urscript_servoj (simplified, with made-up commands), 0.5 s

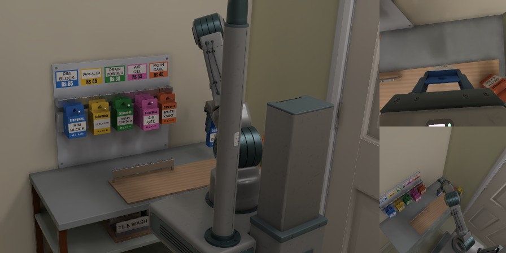R joints 14 40 -29 100 43 38 -61, 549 -309 145, 26 -4 -97, -12 -99 1, 63. Torso joints 533. Base. Camera -881 835 818, 76 -54 -34, -57 -82 3
servoj([0.2387, 0.6940, -0.5091, 1.7426, 0.7530, 0.6597, -1.0666])
rq_move(110)
set_torso([0.533])
set_base([0.000, 0.000, 0.0000])

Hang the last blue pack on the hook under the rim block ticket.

servoj([-0.1194, 0.5775, -0.5874, 1.8846, 0.6923, 0.6074, -0.7827])
rq_move(115)
set_base([0.000, 0.000, -0.0002])
